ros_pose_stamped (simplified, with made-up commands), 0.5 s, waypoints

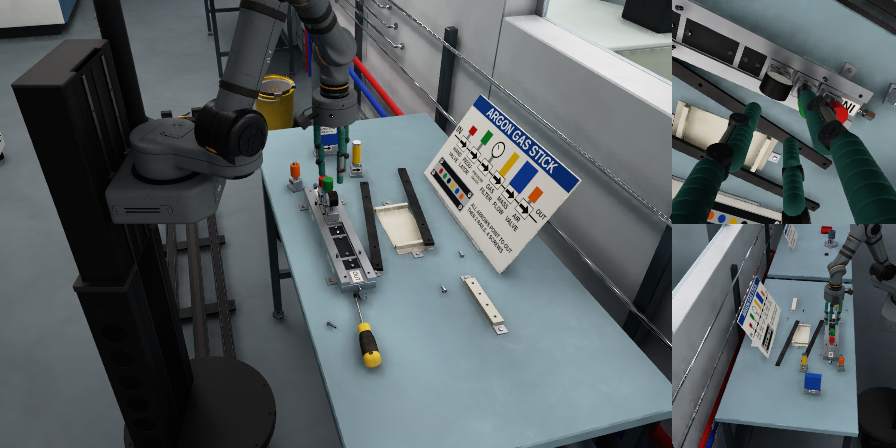R 393 162 157, 0 0 -100, -99 13 0, 46. Base. Camera 404 -993 846, -1 81 -59, 100 1 0
pose: {position: {x: 0.3931, y: 0.1618, z: 0.1574}, orientation: {x: -0.661, y: 0.751, z: 0.000, w: 0.002}}
gripper: {position: 0.0463}
base: {forward: 0.0000, left: 0.0000, turn_left: 0.000}

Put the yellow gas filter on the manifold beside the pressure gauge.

pose: {position: {x: 0.4225, y: 0.2873, z: 0.1528}, orientation: {x: -0.861, y: 0.509, z: 0.001, w: 0.001}}
gripper: {position: 0.0464}
base: {forward: -0.0001, left: 0.0001, turn_left: 0.000}
